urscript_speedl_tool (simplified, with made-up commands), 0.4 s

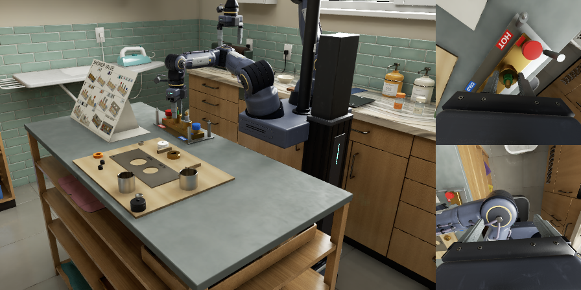R 60 217 1783, 0 100 0, 76 0 65, 110. L -173 494 1543, 0 100 0, 33 0 94, 41. Base. Camera 563, 0 38 92, 100 -1 0

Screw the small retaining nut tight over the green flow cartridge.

right: speedl(in_tool([0.000, 0.000, 0.000, 0.00, 0.00, 0.00]), a=5)
right: rq_move(0)
left: speedl(in_tool([0.001, 0.001, -0.001, -0.01, -0.02, 1.95]), a=5)
left: rq_move(184)
set_base([0.000, 0.000, 0.000])
